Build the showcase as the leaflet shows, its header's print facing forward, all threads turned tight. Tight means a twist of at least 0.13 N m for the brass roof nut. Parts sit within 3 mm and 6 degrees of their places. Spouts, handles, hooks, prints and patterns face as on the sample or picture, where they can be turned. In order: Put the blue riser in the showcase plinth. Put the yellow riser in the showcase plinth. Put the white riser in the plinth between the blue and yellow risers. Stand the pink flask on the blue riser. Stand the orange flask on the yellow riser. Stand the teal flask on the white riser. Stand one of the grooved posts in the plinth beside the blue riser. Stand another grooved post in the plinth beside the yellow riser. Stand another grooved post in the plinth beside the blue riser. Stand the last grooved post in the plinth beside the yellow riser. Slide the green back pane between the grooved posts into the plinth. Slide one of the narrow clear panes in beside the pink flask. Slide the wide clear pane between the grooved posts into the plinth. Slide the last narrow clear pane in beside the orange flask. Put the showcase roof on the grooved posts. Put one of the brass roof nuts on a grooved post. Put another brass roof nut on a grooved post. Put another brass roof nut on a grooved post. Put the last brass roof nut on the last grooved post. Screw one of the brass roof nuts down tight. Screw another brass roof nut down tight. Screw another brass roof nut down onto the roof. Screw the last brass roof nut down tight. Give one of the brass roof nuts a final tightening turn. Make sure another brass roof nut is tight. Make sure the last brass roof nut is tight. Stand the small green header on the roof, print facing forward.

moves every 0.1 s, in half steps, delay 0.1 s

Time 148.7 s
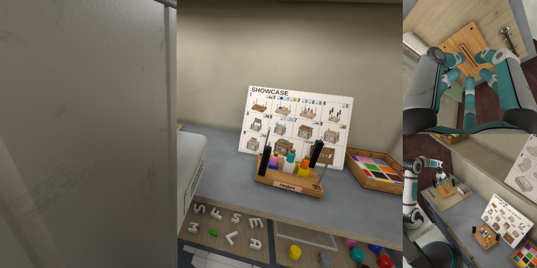C527 R416560442495600502404495528036t500474646i525492646m515521647r485521647l475492646e448444359

R379500521
R382500521500498503500
R380500523500498503500
R382502521502498504500
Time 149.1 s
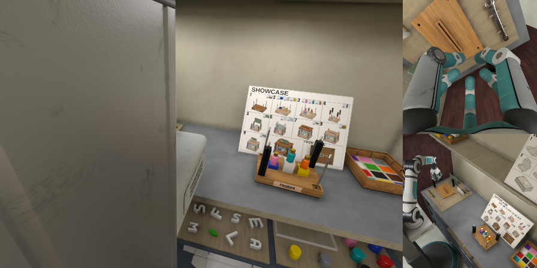C527 R386560447494600502404494527036t500474646i525492646m515521647r485521647l475492646e436454365

R390504520
R407506517
R441514510
R474518501
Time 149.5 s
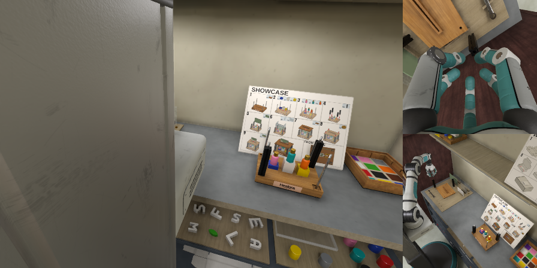C527 R361561452493600503404493526036t500474646i525492646m515521647r485521647l475492646e424470370

R496510499
R501500498
hold
hold
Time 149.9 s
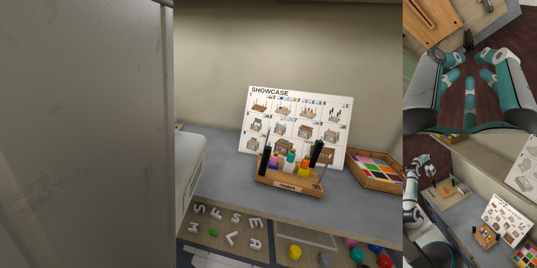C527 R358564453493600503404492526036t500474646i525492646m515521647r485521647l475492646e422474371

hold
hold
R505498496
R508498496
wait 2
